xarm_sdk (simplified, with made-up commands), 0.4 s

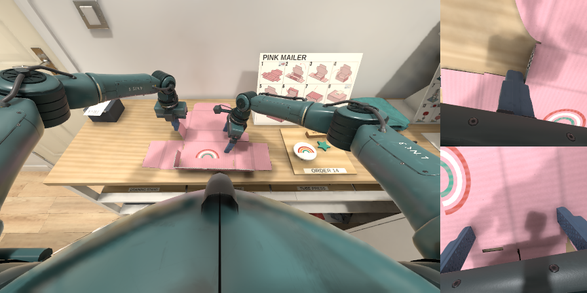R 548 -28 837, -1 31 -95, 100 2 0, 110. L 580 184 879, 1 1 -100, -5 -100 -1, 0. Base. Head 0 53. Camera 101 0 1372, 61 0 -79, 0 -100 0
right.set_servo_cartesian([548.1, -28.3, 837.1, 180.0, -17.9, 91.4])
right.set_gripper_position(850)
left.set_servo_cartesian([580.0, 184.1, 879.4, -179.5, -0.6, -2.6])
left.set_gripper_position(0)
base.move(0.0, 0.0, 0.0)
head.move(-0.1, 52.8)

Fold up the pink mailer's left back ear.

right.set_servo_cartesian([547.6, -28.5, 824.3, 179.6, -17.8, 91.7])
left.set_servo_cartesian([579.7, 136.2, 863.5, -179.7, -0.4, -2.7])
left.set_gripper_position(4)
base.move(0.0, -0.1, 0.0)
head.move(-0.2, 52.7)
